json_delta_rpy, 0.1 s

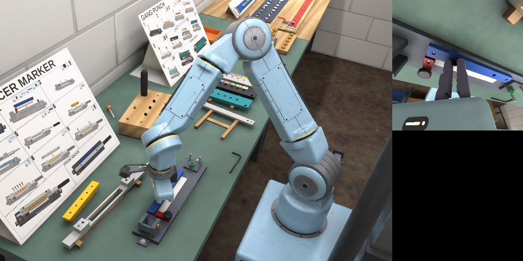R 424 206 899, 0 0 -100, 63 -77 0, 9. Base. Camera 86 862 1717, 28 -73 -62, -90 -42 9

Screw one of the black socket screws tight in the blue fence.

{"arm": {"grip": 0.00}}
